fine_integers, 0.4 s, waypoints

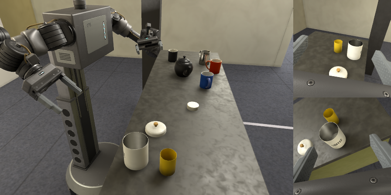R 356 -539 320, 77 8 -63, -1 -99 -15, 90. L 442 -5 334, 44 -90 -7, -89 -42 -17, 110. Camera 778 -965 651, -30 81 -51, 94 35 0
35595,-53906,31976,-27220,1155,-12854,9000,44169,-493,33427,15447,-11591,16013,11000

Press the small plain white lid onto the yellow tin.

42865,-53357,24976,-29878,1204,-9523,9000,44185,-465,33428,15436,-11591,16005,11000
